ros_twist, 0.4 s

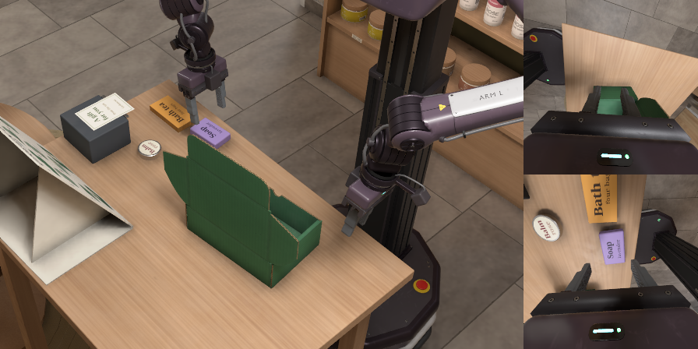R 305 -278 89, 2 17 -99, -100 7 -1, 73. L 425 213 174, 15 -14 -98, 99 2 15, 36. Base. Camera 1365 726 1385, -55 -43 -72, -64 76 3

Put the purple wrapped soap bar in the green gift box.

right_twist: {linear: {x: -0.006, y: -0.005, z: -0.034}, angular: {x: 0.00, y: 0.02, z: 0.08}}
right_gripper: {position: 0.073}
left_twist: {linear: {x: 0.001, y: 0.001, z: -0.002}, angular: {x: 0.01, y: 0.00, z: -0.01}}
left_gripper: {position: 0.036}
cmd_vel: {linear: {x: 0.000, y: 0.000}, angular: {z: 0.000}}
